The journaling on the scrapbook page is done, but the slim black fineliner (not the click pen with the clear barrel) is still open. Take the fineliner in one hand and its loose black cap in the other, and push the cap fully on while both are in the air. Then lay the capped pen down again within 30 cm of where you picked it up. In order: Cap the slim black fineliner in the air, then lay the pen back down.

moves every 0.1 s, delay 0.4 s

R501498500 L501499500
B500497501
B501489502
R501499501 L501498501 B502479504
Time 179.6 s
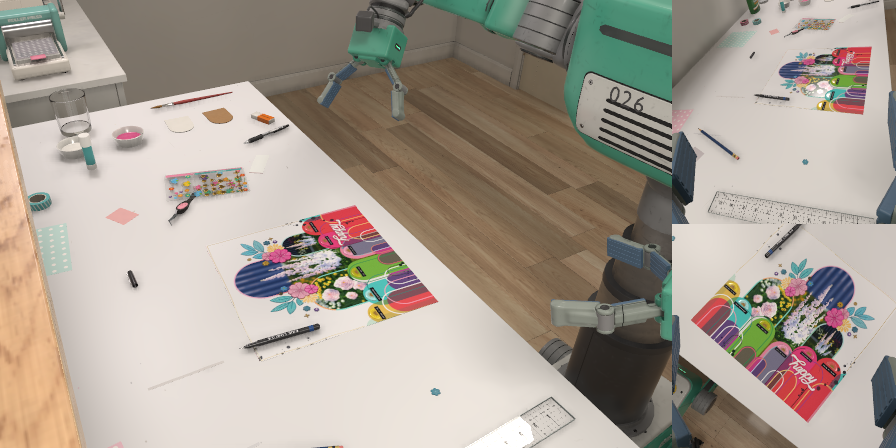C536 R506605470473580446418511557116e531580581 L559600367428527564567502575116e671550306

B503468506
B504458508
B504450509
B505444511
B506440512
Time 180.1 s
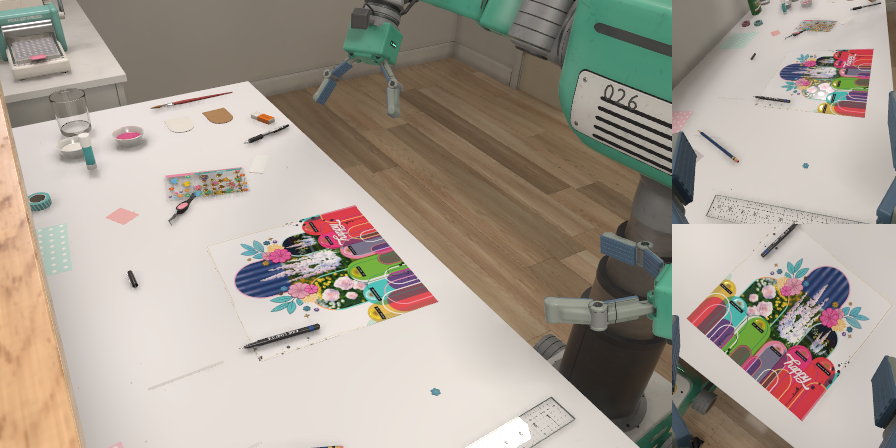C536 R502604473473580446417510556116e525580586 L556600371427527563566502575116e667550313

B506437512
B506435512
B506435513
B506436513
B505439512
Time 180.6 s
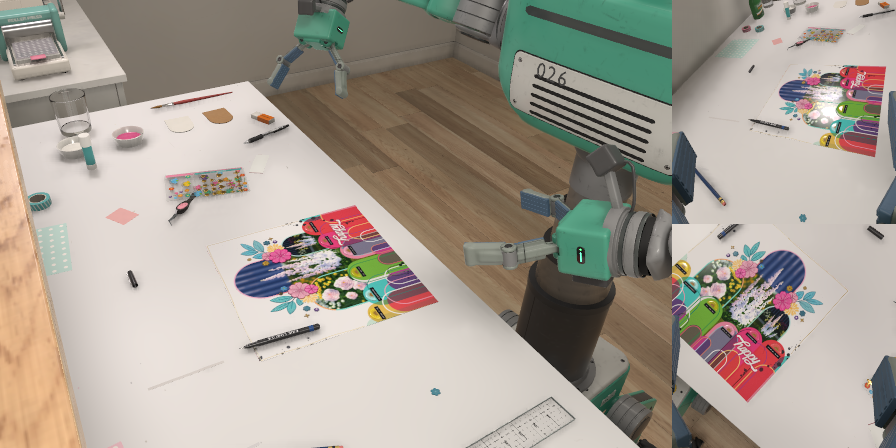C536 R480605493476580445415511552116e500580606 L538600394425527560563502578116e652550339

B505445510
B505452509
B504460508
B503469506
B502479504
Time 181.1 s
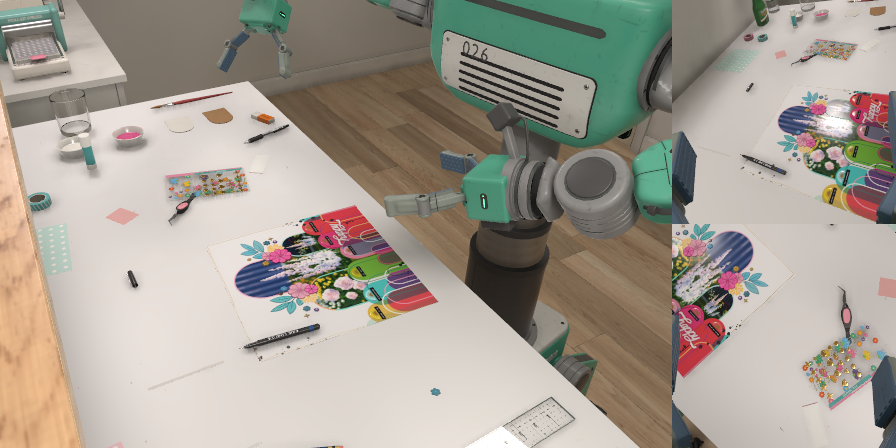C536 R456605513479580443413511548116e470580625 L518600416422528556559502581116e636550366

B501489502
hold
hold
hold
hold
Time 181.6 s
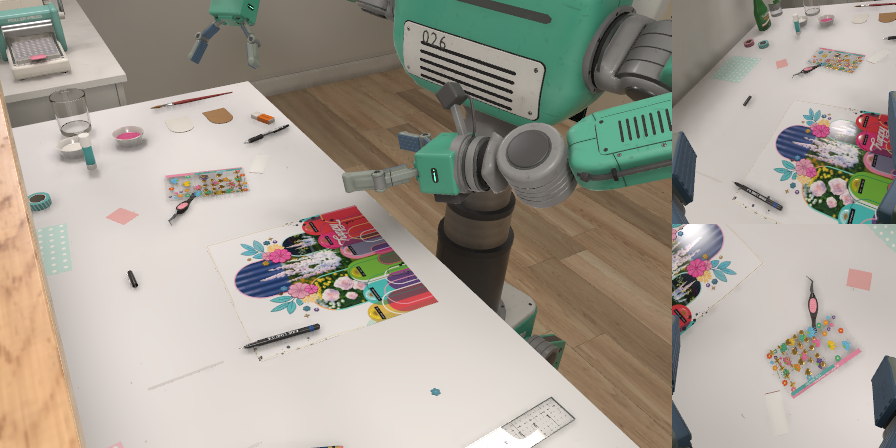C536 R445605521480580443412511546116e456579633 L509600426421528554557502582116e629550378

hold
hold
hold
hold
hold
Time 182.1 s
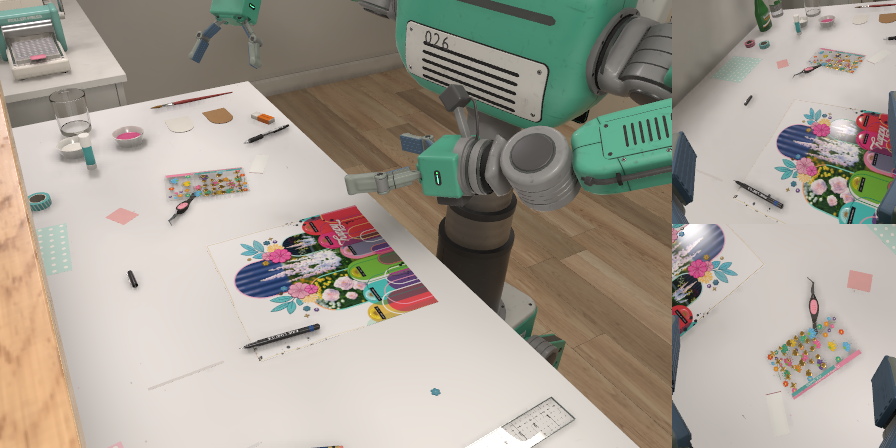C536 R446604520479580443412510546116e457580633 L510600424421527555557502582116e628550377

R501499498500500500460 L501500500500500500460
R497503492499498500460 L498505499499498498460
R491509483498496501460 L494512497499496495460
R485516472498493501500 L490520496498493491500
R481521463497491501500 L486527495497491489500
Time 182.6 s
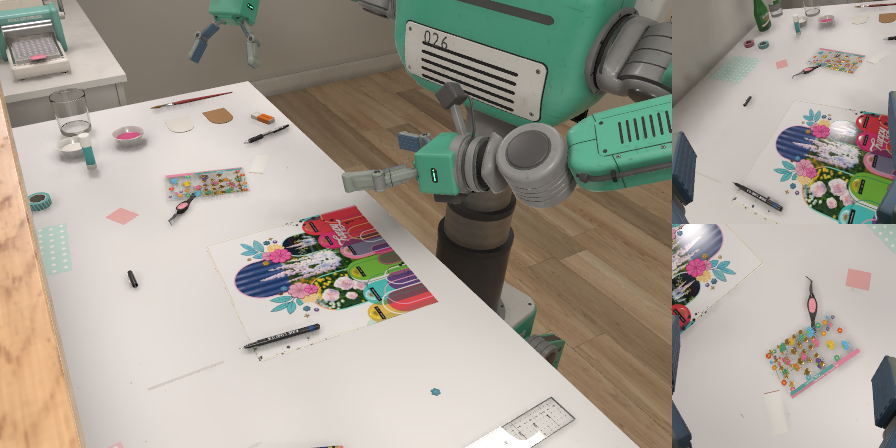C536 R445605520480580443412511546116e457580634 L509600425421528555557502582116e628550377

R480522460496490502500 L485529495497490489460
R480523461495490502500 L485530495497489490460
R480523461495490502500 L486530494496488491460
R480523461495489502460 L486530494497487491462
R481523460495488502460 L486529494497487492500
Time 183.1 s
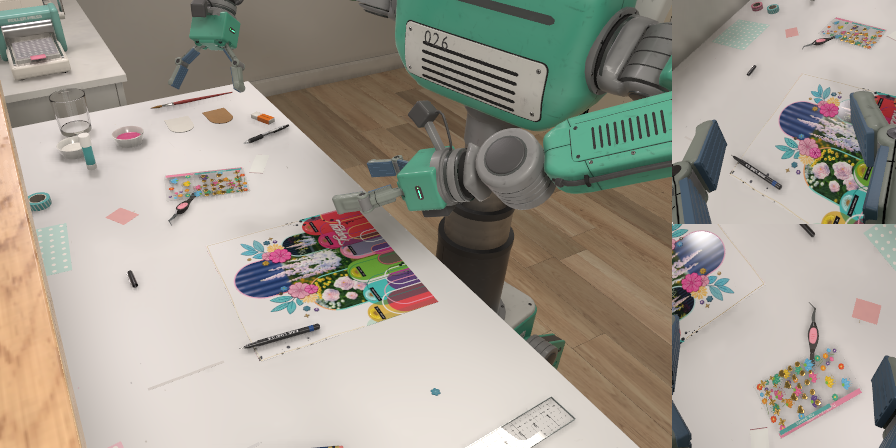C536 R436615504487577437406511533115e448577623 L503613423420542543546497589076e618551376

R481524461495488502460e483509463 L486529495497486493500
R481524462495487502460e484515460 L487529495498486494500
R481524462494486502463 L487528495498485496500
R482525462493485502500 L487527495498485497500
R483526463494485503500 L489527495498485498500
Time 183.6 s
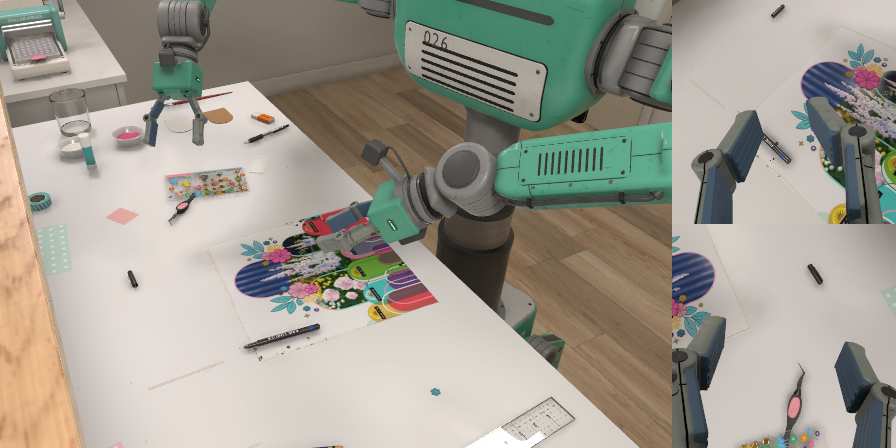C536 R425629483500571430401511511071e438578604 L494630420421558520522496597034e607567373

R485524466494484503500 L490525496498485499500
R488522469493484502500 L491523496498484500500
R491521474493484502500 L491521496499484501500
R494520478493484502500 L493520497499485502500
R497515484494486502500 L495516497499487503500
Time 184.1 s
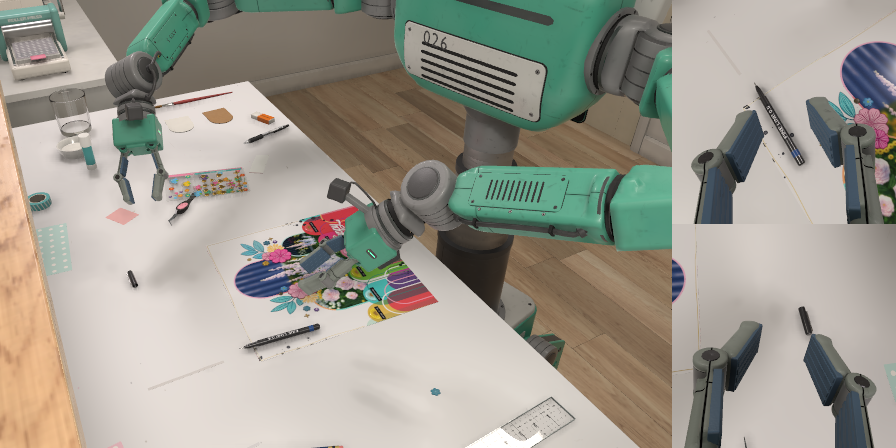C536 R414645461521563425403507478034e433592582 L486647417422563494491499600034e595583374

R499512489495489502500 L497511498499489503500
R500510492497494502500 L498507499499492502500
R502511494499497501500 L499505500499495501500
R502505496 L501502500499497501500
hold
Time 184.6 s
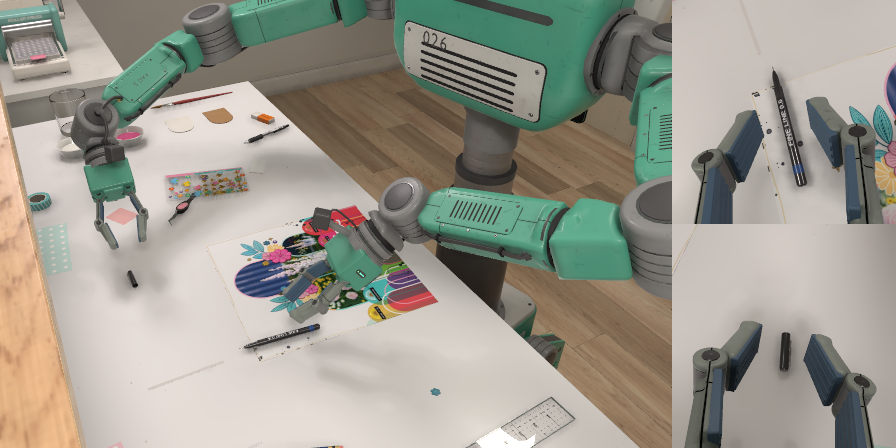C536 R410654452538556426411501455034e435606562 L482656415424560475468499595034e585596378

hold
hold
hold
hold
hold
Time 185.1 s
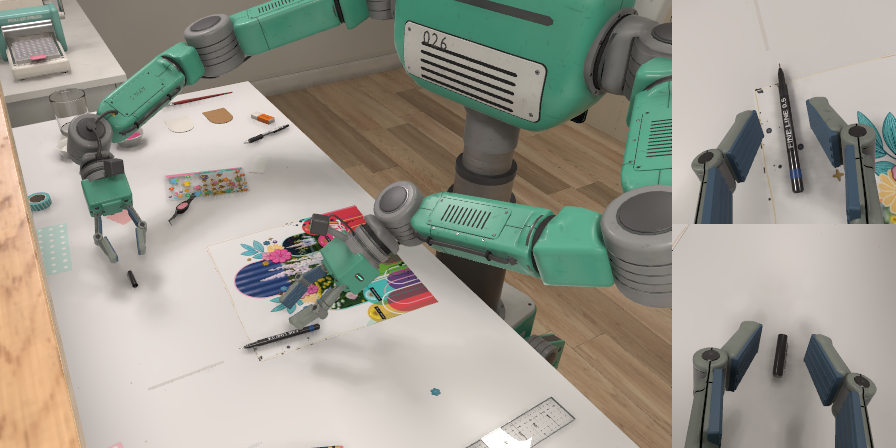C536 R411658450539556427412500452034e436608558 L482658415425559470463500593034e583599379

R502496501 L501498500
hold
L502498500
hold
hold
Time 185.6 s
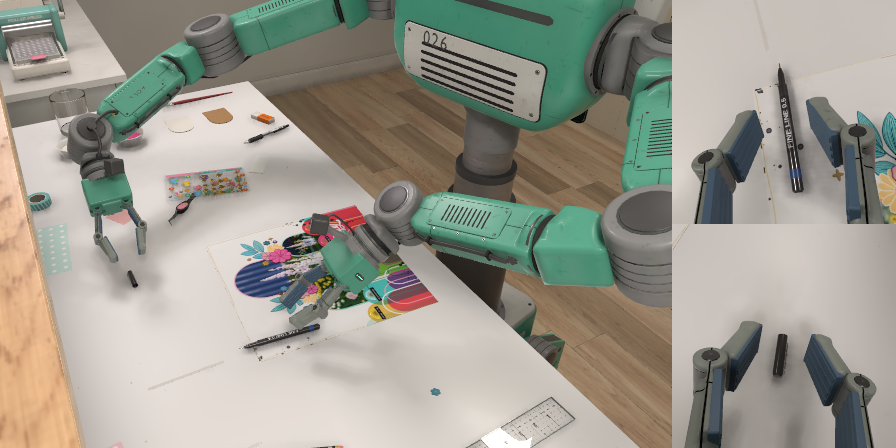C536 R411657450539556427412500453034e436608559 L482658415425559470463500593034e583599379

R502499500 L500499499
R502500499 L499501499
R501502499 L498502499
R501503499 L498503498
R502502498 L498503498
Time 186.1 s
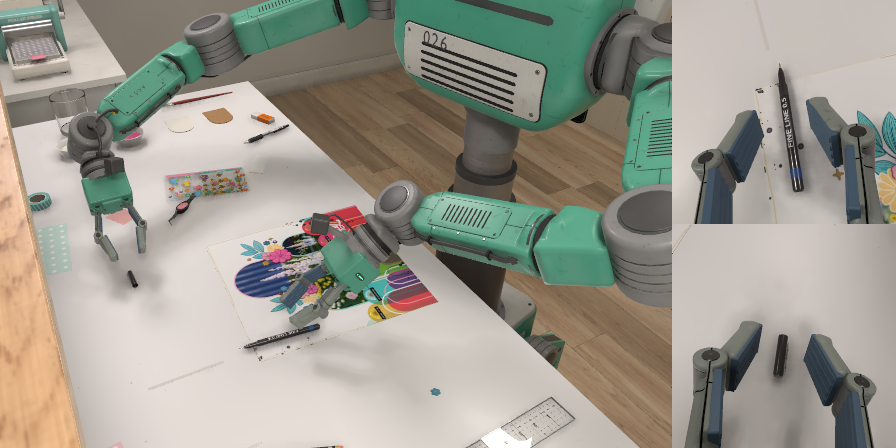C536 R411657450539556427412500453034e436608559 L482658415425559470463500593034e584598379

R502502498 L498502499
R502502499 L497502499
R501502499 L497503498
R501502499 L498503498
R501502499 L498503498
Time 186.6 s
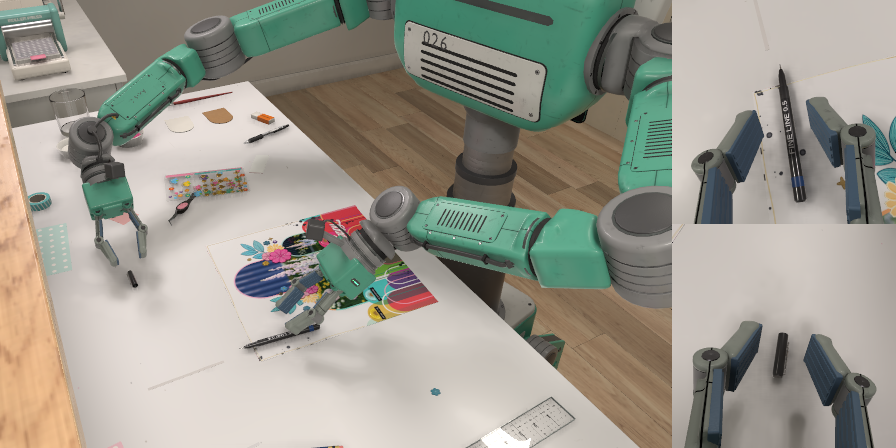C536 R411660449539556427412500453034e437609557 L480660414425559470463500593034e583600379

R502502499 L498503498
R502502498 L498502499
R501503498 L498502499
R501502499 L497503499
R502502499 L498503498
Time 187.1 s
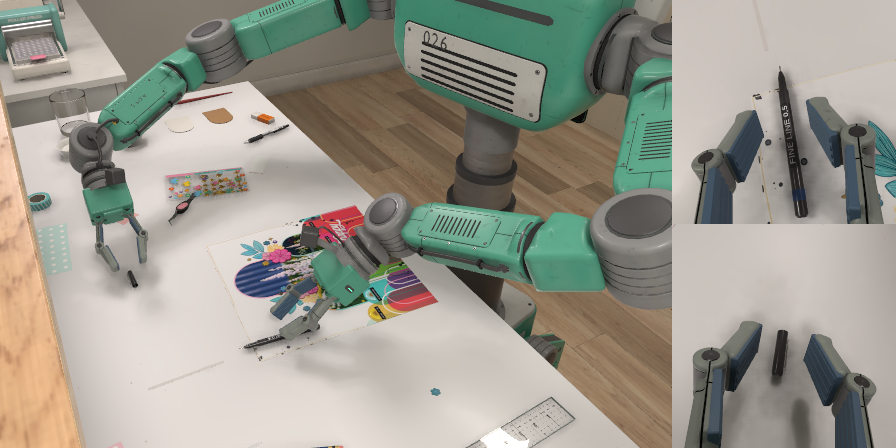C536 R411662449539556427412500453034e437610556 L478662413425559470463500593034e581601380

R502502499 L499502499
R501503500 L500502499
R501502500 L500503500
R502502500 L501503500
R502502500 L502503500
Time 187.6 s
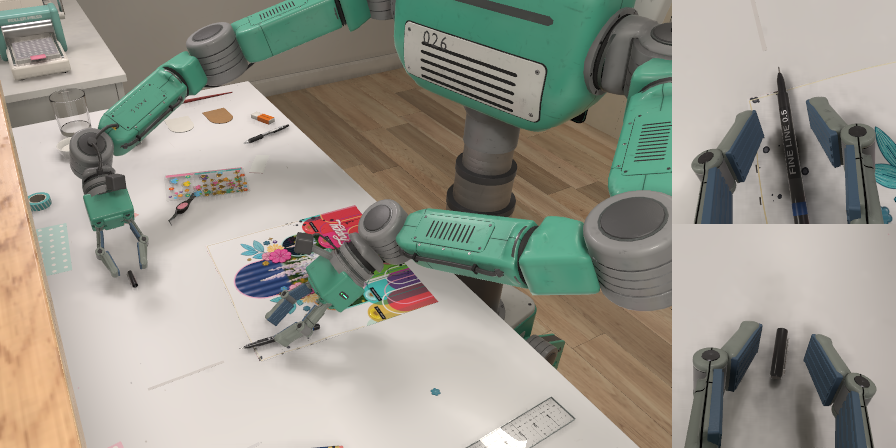C536 R411664448539556427412500453034e438612554 L476664413425559470463500593034e580602381

R502502500 L502503500
R502502500 L501503500
R501503500 L501503500
R501498500 L501499500
hold
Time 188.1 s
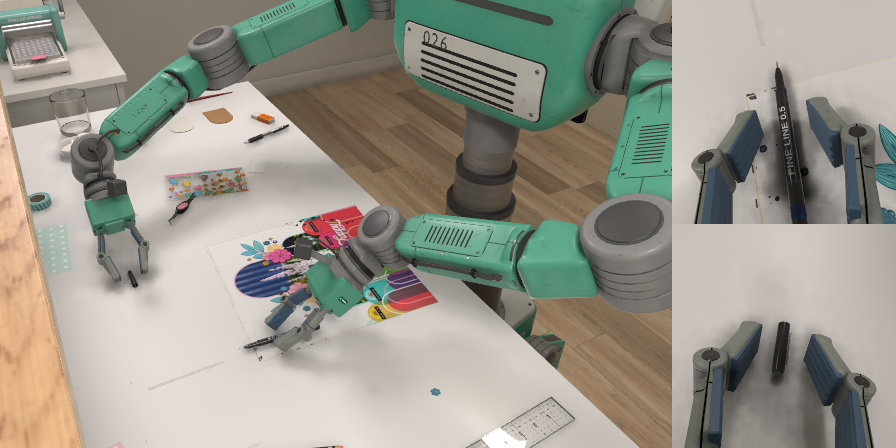C536 R411667448539556427412500453034e439613553 L476667413425559470463500593034e580603381

hold
L501499500
hold
hold
R501498501500500500466 L501499500500500500490
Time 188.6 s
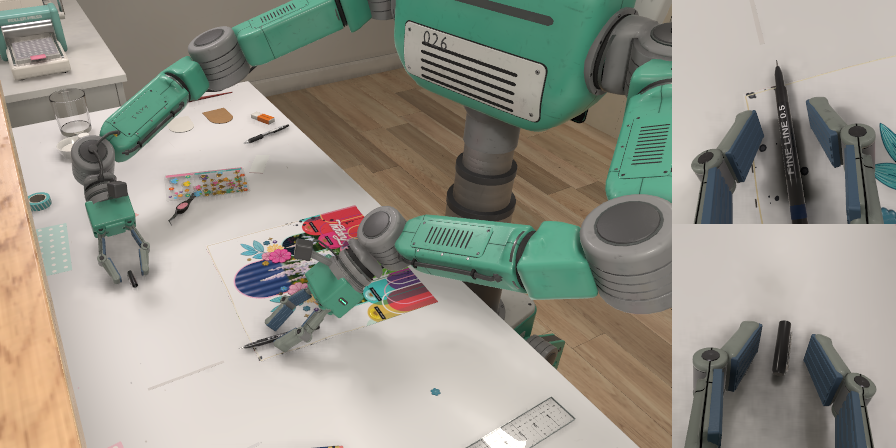C536 R411667448539556427412500453034e439613553 L476667413425559470463500593034e580603381

L501499500500500500490
L501499500500500500490
hold
L501499500500500500475
hold
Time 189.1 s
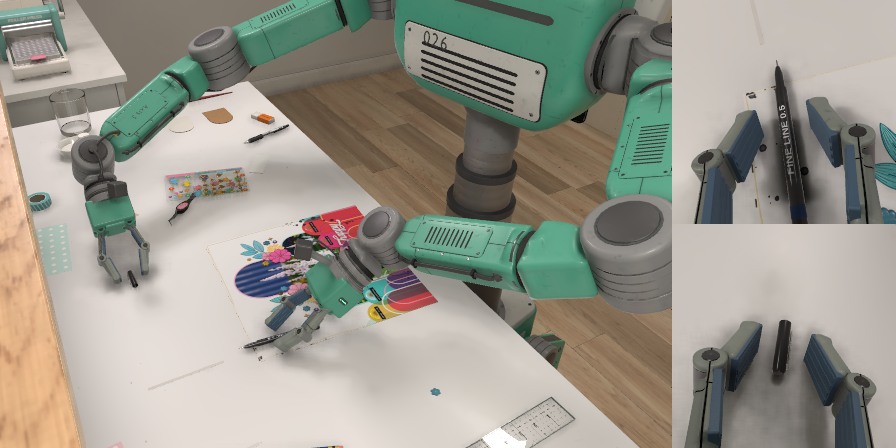C536 R411667448539556427412500453034e439613553 L476667413425559470463500593029e580603381

hold
hold
hold
hold
R502496500 L501498500
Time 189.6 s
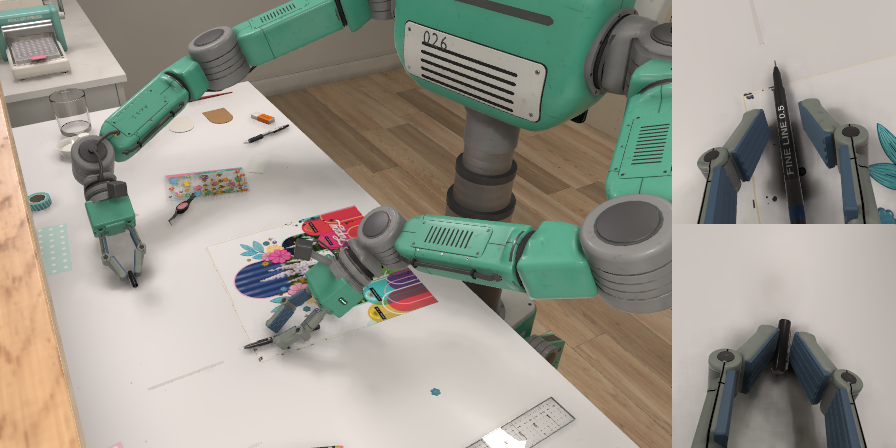C536 R411667448539556427412500453011e439613553 L476667413425559470463500593011e580603381

R505489499500499501500 L502489500
R509480498500498501500 L504479500500502500500
R520471495498493502500 L508473500500508500500
R532468491496488504500 L512471500500515500500
R540469488496486504500 L515471499500518500500
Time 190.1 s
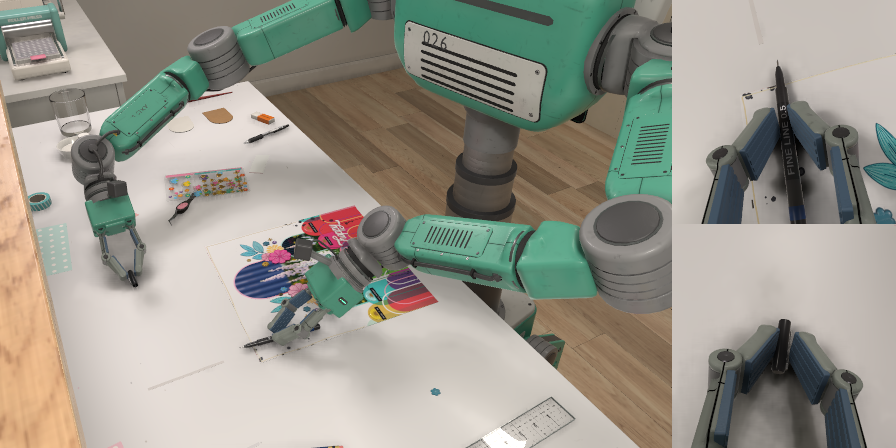C536 R411666448540556427412500452011e438612554 L476665413425559470463500593009e580603381

R544472487496486504500 L517471500501519500500
R545475487496487504500 L519473501501519500500
R546477486496487503500 L519475501500518500500
R547480486497487503500 L518479501500518500500
R548481485496487503500 L516482502500519500500
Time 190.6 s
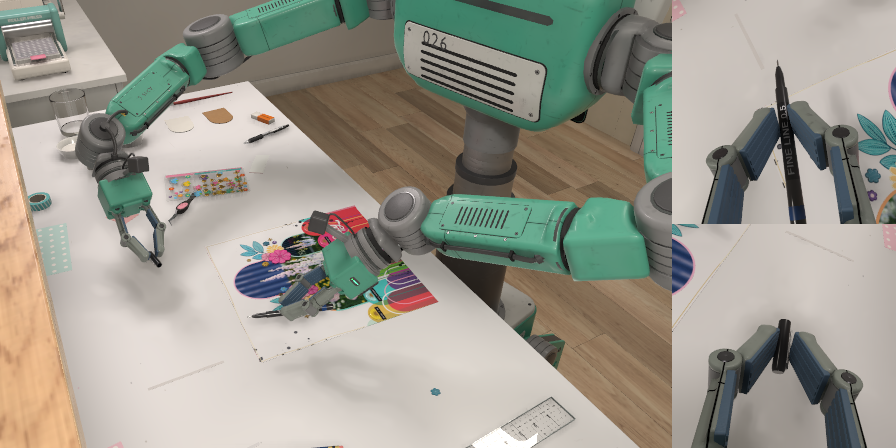C536 R428651442550555433424491436011e436607555 L482651413420559491489500599009e592588374

R548484485496487504500 L514484503501519500500
R547487485496486504500 L511487504501518499500
R539491486496487504500 L506492504500516499500
R531494489496489503500 L502496504499513500500
R522498492498493502500 L498499505500509500500
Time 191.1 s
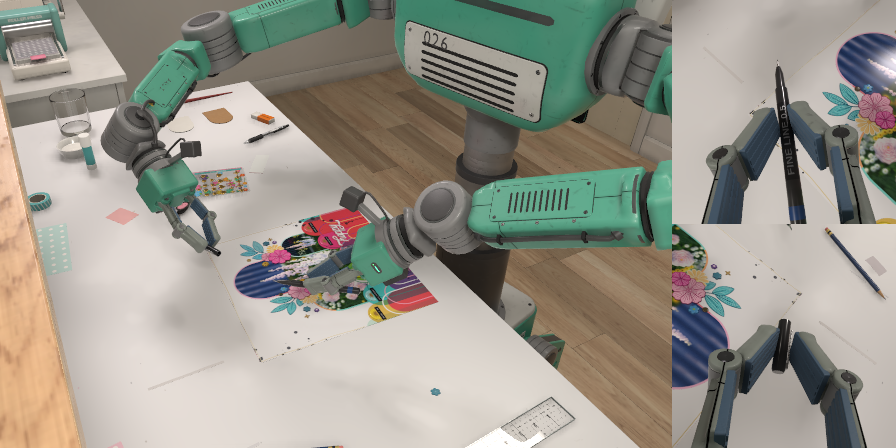C536 R456640433563554444445480419011e437604549 L492639414422558522527500596009e604570373

R516501494499497501500 L495501506500505500500
R509501496
L499500502
L501499501500500500500
hold
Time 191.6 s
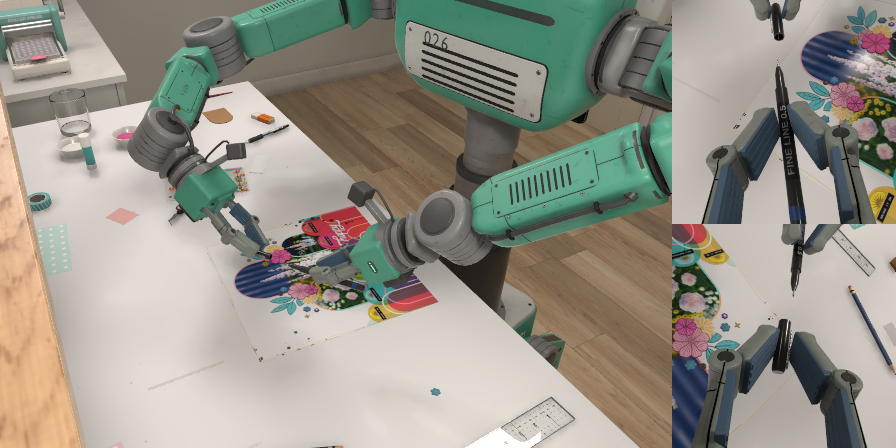C536 R469639428568555451458475413011e440604539 L492639416427559535544500590009e597557377

hold
hold
R500498502 L500498502
hold
hold
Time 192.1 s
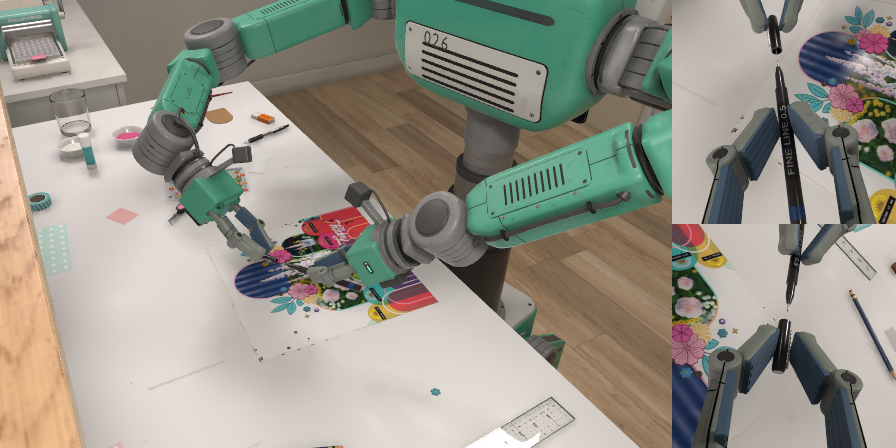C536 R470639428568555451458474413011e440604539 L492639416427559536544500590009e597557377

R500499501 L500499501
hold
hold
R502498500 L499498502
R504498500 L498498503
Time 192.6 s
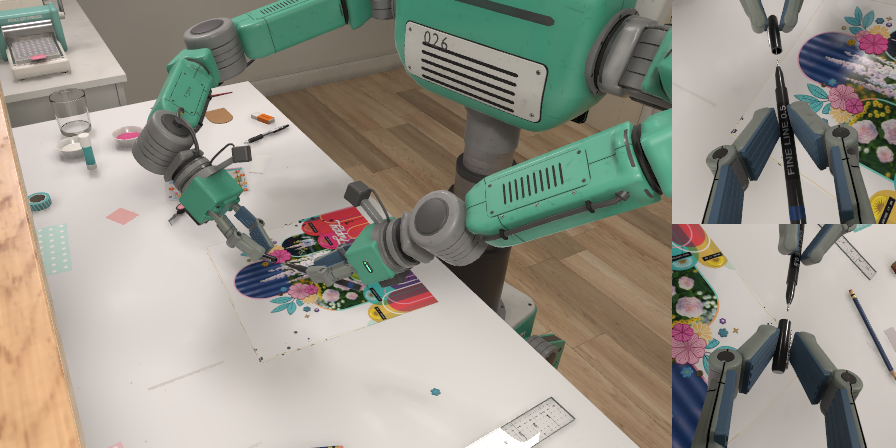C536 R470639428568555451458474413011e440604539 L491639416427559536544500590009e597557377

R504498499 L497499504
R504498499 L497499504
R505498499 L496498503
R506498499 L496498503
R505498499 L496499504
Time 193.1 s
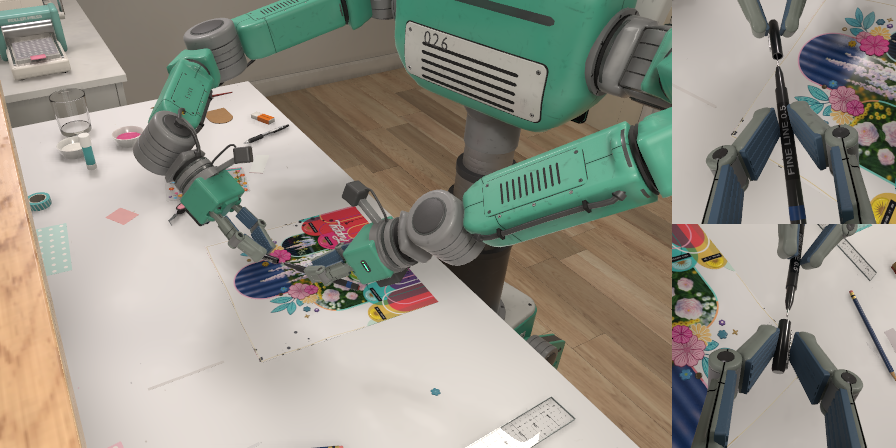C536 R471639427568555451458474413011e440604539 L490639417427559536544500590009e596557377

R505499499 L496499504
R506499499 L495498503
R506499499 L495498503
R505498499 L496498504
R507498498 L495498505
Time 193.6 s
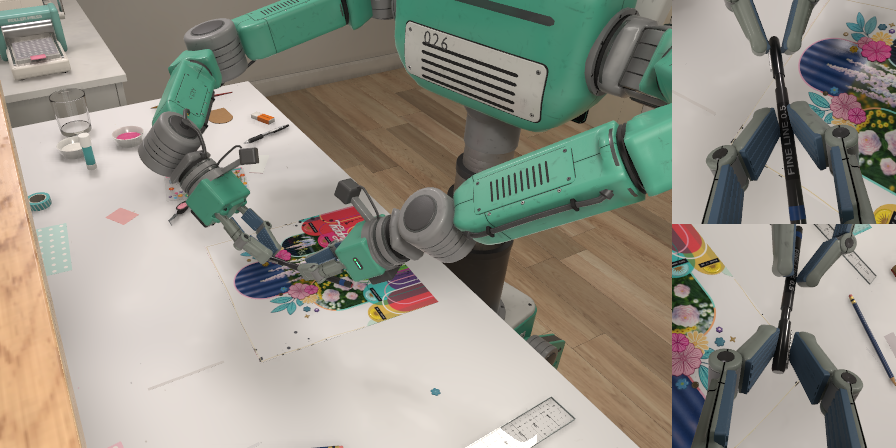C536 R473639426568555451458475413011e441604538 L488639418427559536544500590009e593558378

R509498498 L495498505
R510498498 L494498505
hold
hold
hold
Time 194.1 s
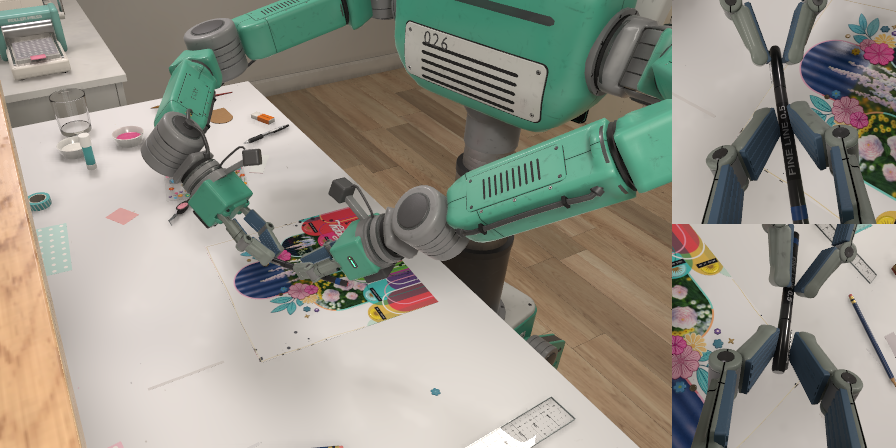C536 R473639425567556451457474413011e441603537 L487639418428560535543500590009e592557378

R509499499 L497497503
R507499500 L499497503
R505500501 L500497502
R502500501 L501497501
R501500502 L501498500
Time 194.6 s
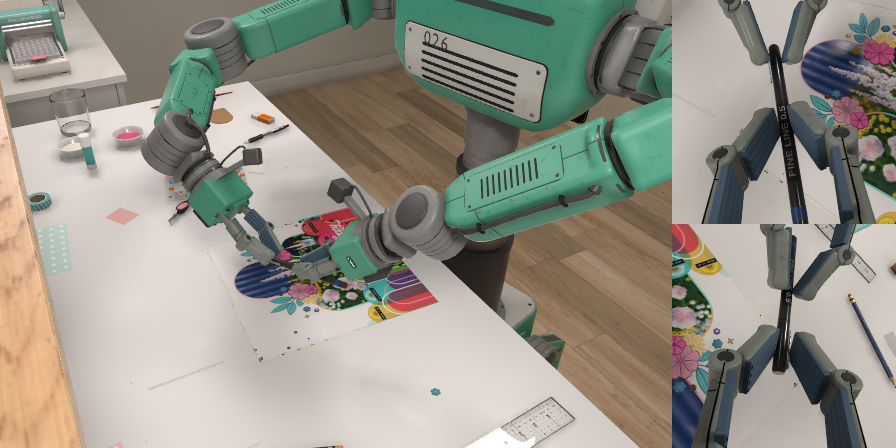C536 R473639425567555450457474413011e441603537 L487639419428560535544500590009e591557379

R500500502500500500500 L502498500
hold
R499499502
hold
hold
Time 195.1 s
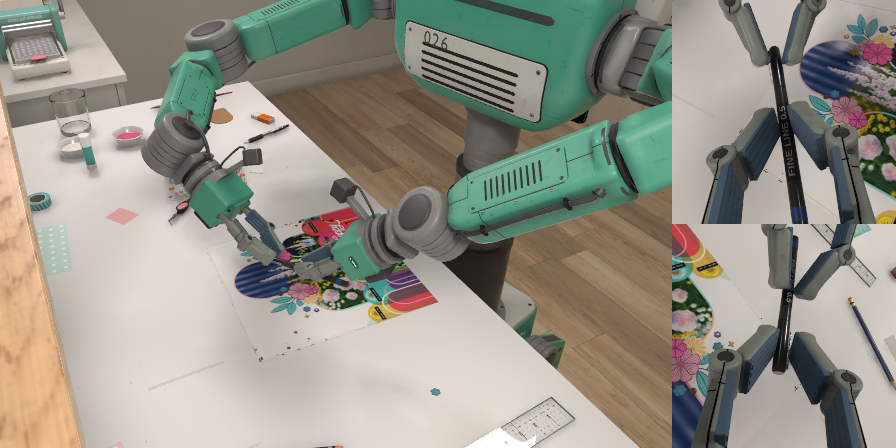C536 R474639425568554451457474413011e441604537 L487639418427559536544500590009e592558378

R499499502500500500523
hold
hold
R499498502500500501500
hold
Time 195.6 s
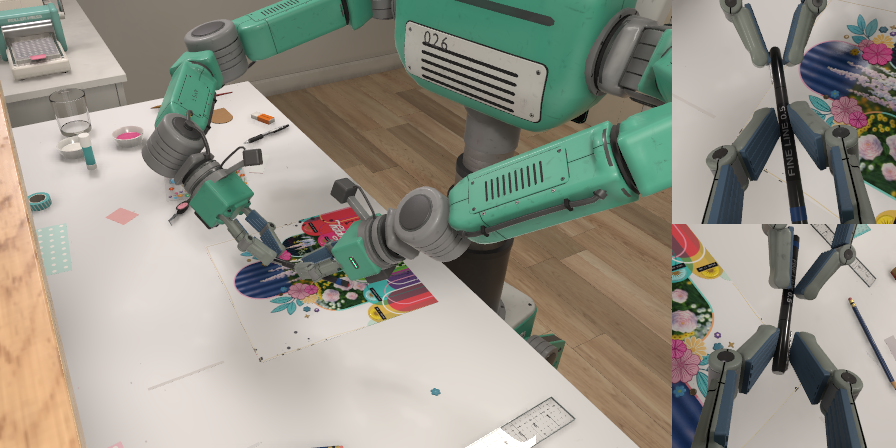C536 R474639425568554451457475413011e441604537 L487639418427559536544500590009e593558378

hold
R500493503 L500503500
R497485507 L499511497
R493474512 L498522495
R489464516 L498533495
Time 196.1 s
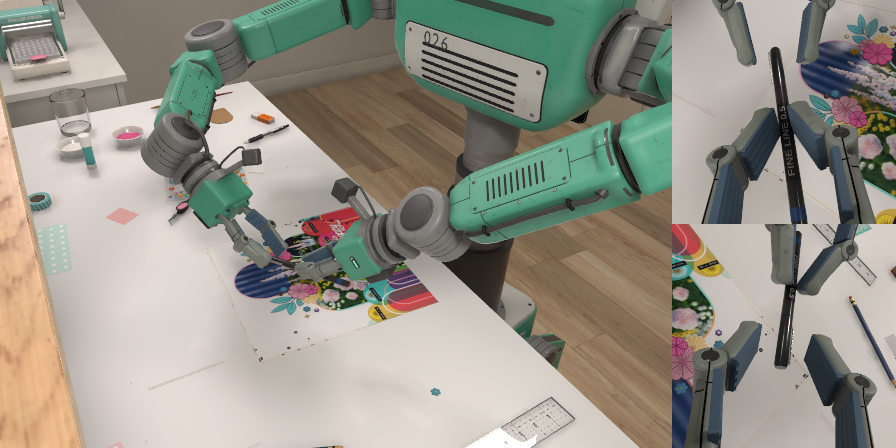C536 R473639426568554451457474413034e441604538 L487639418427559536544500590009e593558378

R489461517 L499536495
R491466516 L499533496
R493472513 L500528498
R495479509 L500523499
R497487506 L501518499
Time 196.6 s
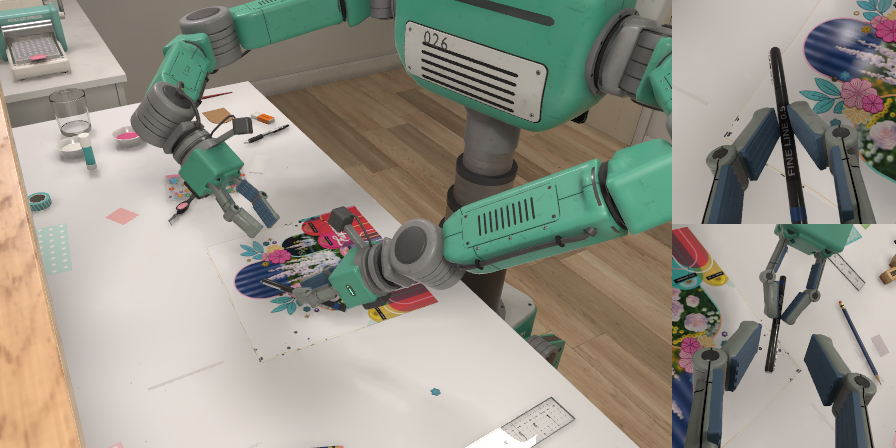C536 R469625432568555450457474413034e437597544 L486653416428559536544500590009e591570376

L501512500
L501507501
R501499501
hold
hold
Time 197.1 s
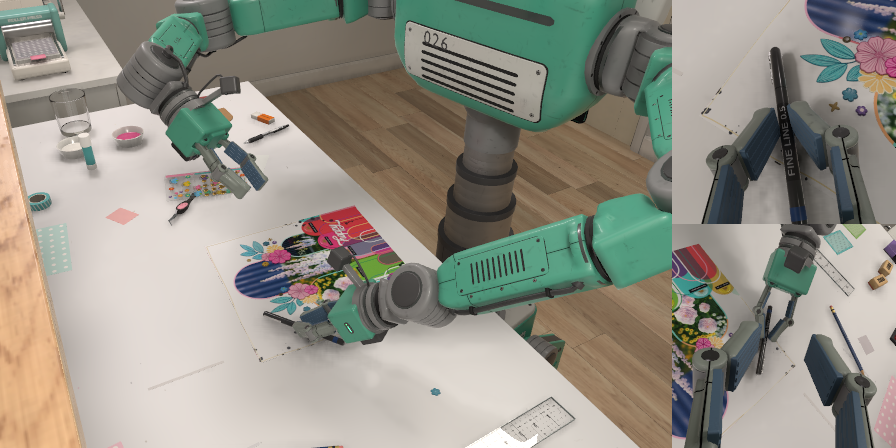C536 R466616436568554451457474413034e435593548 L486666414427559536544500590009e590582375

L501499501500501500529
hold
hold
hold
hold
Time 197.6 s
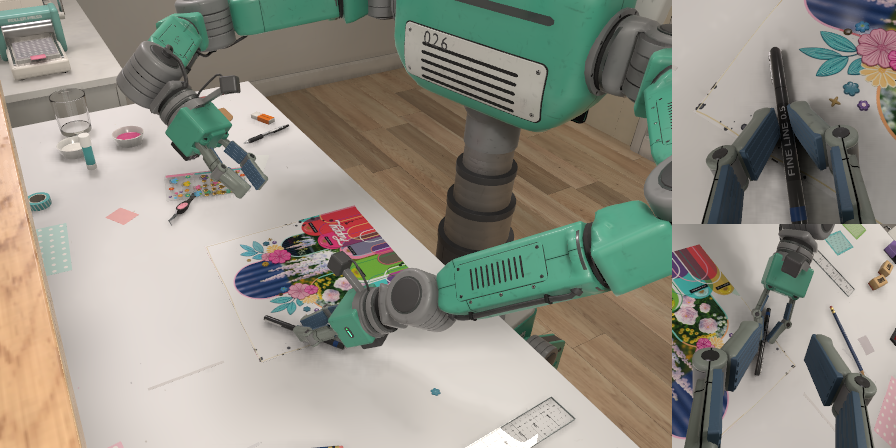C536 R467616436568554451457474413034e435593548 L486666415428559536544500590009e590583375

hold
L500497501
L501491501
L503483500
L506474498
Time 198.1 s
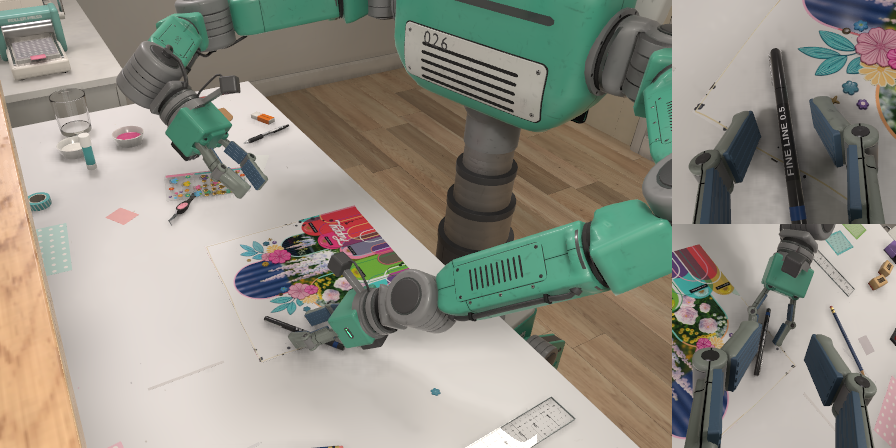C536 R466616436568554451457474413034e435593548 L486666414428559536545500589039e590583375

L509467497
L515460494
L520456491
L520462492
L515473495500500500500
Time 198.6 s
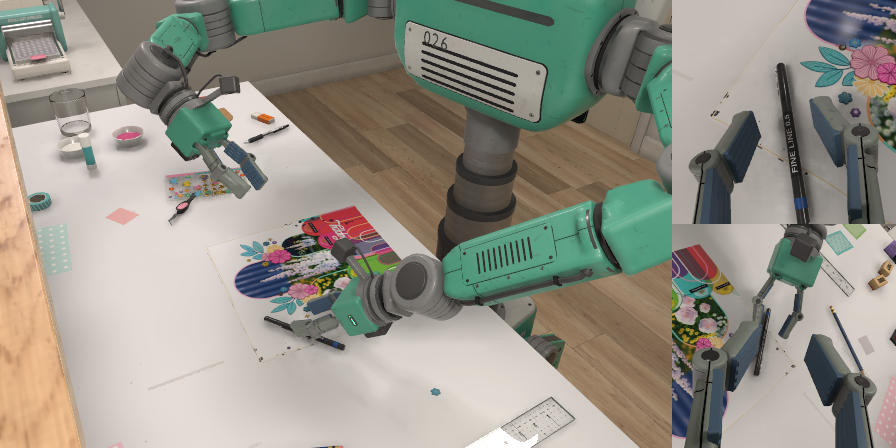C536 R466616436568554451457474413034e435593548 L488656413428559536544500590038e593573375

L508487497
L502495499
hold
hold
hold
